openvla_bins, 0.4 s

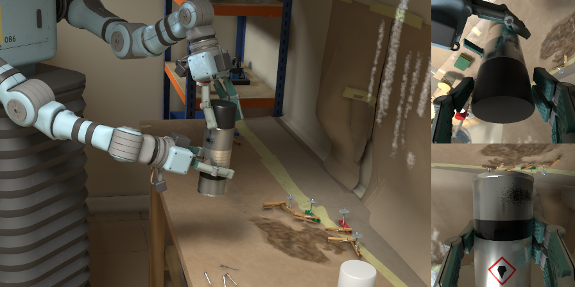R 8 53 1364, 82 22 52, -44 -33 84, 64. L 15 -54 1323, 25 97 9, 51 -20 84, 80. Camera 785, 5 -94 -35

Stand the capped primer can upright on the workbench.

128 128 128 128 128 128 115 125 150 135 132 126 135 171
